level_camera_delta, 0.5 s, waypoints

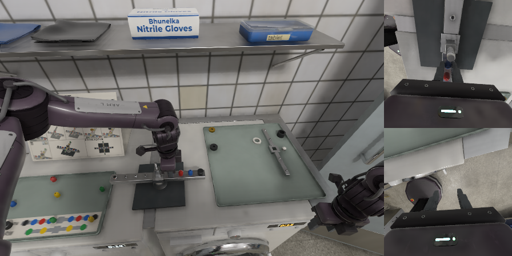R 405 598 182, 0 100 0, 100 0 -7, 46. L -81 586 372, 0 100 0, -7 0 100, 17. Base. Camera 678, 0 69 73, 100 0 0

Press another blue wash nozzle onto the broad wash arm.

R500500500500500500500 L500488500500500500515 B500500500
